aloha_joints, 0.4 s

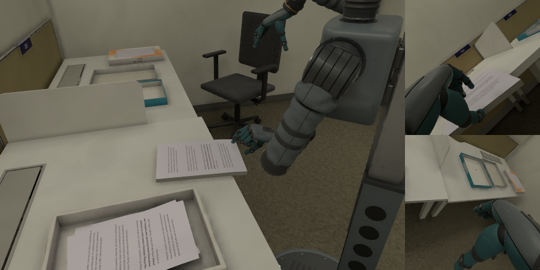R joints 113 89 -83 133 -95 85 -137, 358 -282 1078, 0 0 -100, 100 0 0, 96, tips 15 -12 123, 21 106 124, 4 106 125, -13 107 122, -28 104 102. L joints 21 1 -96 88 -55 -114 101, 343 -19 791, 62 25 -75, -69 -27 -67, 29, tips 15 -16 124, 15 -78 125, 7 -44 74, -10 -40 66, -21 -39 60. Torso joints 723. Camera -34 809 1369, 47 -72 -51, -85 -53 -3
[0.364, 0.026, -1.671, 1.537, -0.952, -1.993, 1.760, 0.31, 0.015, -0.016, 0.124, 0.015, -0.078, 0.125, 0.007, -0.044, 0.074, -0.010, -0.040, 0.066, -0.021, -0.039, 0.060, 1.977, 1.561, -1.450, 2.316, -1.653, 1.487, -2.385, 1.00, 0.015, -0.012, 0.123, 0.021, 0.106, 0.124, 0.004, 0.106, 0.125, -0.013, 0.107, 0.122, -0.028, 0.104, 0.102, 0.723]

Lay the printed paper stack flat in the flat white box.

[0.245, 0.013, -1.556, 1.287, -1.147, -1.822, 1.888, 0.31, 0.015, -0.016, 0.124, 0.015, -0.078, 0.125, 0.007, -0.043, 0.074, -0.010, -0.040, 0.066, -0.021, -0.039, 0.060, 1.975, 1.562, -1.452, 2.318, -1.656, 1.484, -2.384, 1.00, 0.015, -0.012, 0.123, 0.021, 0.106, 0.124, 0.004, 0.106, 0.125, -0.013, 0.107, 0.122, -0.028, 0.104, 0.102, 0.724]
